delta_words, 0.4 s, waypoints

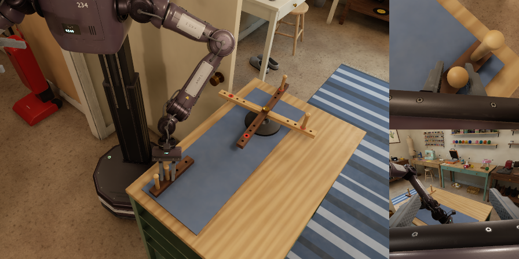R -500 495 713, 99 7 -9, -9 -5 -99, 110. L -106 1033 675, 0 81 -58, -100 0 1, 33. Base. Camera 1087, 0 74 67, 100 0 0

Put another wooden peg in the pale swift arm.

R right 0 tipaway 0 L left 1 away 1 close 33 B500500500
